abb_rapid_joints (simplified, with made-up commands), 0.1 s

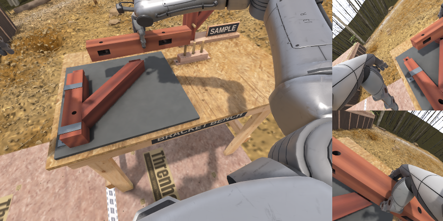R joints 96 56 -91 97 68 -63 74, 770 -185 156, -1 0 -100, 100 -7 -1, 57, tips 13 14 134, 25 87 135, 6 88 135, -11 88 131. L joints 71 67 -40 126 69 -97 68, 612 235 256, 0 0 -100, -100 0 0, 104, tips 9 10 133, 25 -112 135, 7 -113 135, -11 -113 131. Torso joints 678. Base. Head -23 52. Camera 127 -30 481, 57 -25 -79, -40 -92 0
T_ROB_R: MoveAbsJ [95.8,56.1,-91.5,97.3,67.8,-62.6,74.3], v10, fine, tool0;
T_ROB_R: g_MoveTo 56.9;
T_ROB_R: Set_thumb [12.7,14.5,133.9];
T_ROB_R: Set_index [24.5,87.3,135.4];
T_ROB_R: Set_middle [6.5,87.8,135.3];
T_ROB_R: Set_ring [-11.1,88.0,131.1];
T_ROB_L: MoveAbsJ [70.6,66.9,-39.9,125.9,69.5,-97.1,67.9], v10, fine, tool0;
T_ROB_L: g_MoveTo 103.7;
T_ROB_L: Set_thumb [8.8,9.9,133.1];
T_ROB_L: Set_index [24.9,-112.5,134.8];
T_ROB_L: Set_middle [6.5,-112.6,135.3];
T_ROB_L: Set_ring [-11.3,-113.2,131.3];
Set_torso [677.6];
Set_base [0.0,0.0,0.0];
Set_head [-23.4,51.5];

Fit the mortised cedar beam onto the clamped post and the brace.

T_ROB_R: MoveAbsJ [96.8,48.0,-91.2,89.1,68.7,-63.5,74.2], v400, fine, tool0;
T_ROB_R: g_MoveTo 41.9;
T_ROB_R: Set_thumb [14.7,55.5,122.9];
T_ROB_R: Set_index [23.0,62.7,130.3];
T_ROB_R: Set_middle [6.3,74.3,132.3];
T_ROB_R: Set_ring [-11.1,82.2,130.4];
T_ROB_L: MoveAbsJ [70.4,66.9,-39.9,126.0,69.5,-97.0,68.0], v10, fine, tool0;
Set_torso [678.5];
Set_base [-0.1,0.1,0.0];
Set_head [-23.3,51.5];
